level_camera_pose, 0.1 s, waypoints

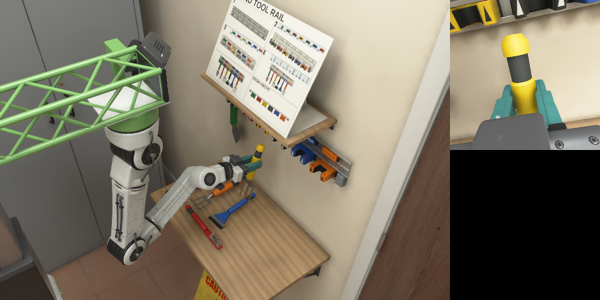R 110 1067 1102, 81 19 55, 56 0 -83, 30. Base. Camera 1375, 0 68 74, 100 0 0
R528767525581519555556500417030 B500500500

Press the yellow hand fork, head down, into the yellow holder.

R523757535583498556556500417000
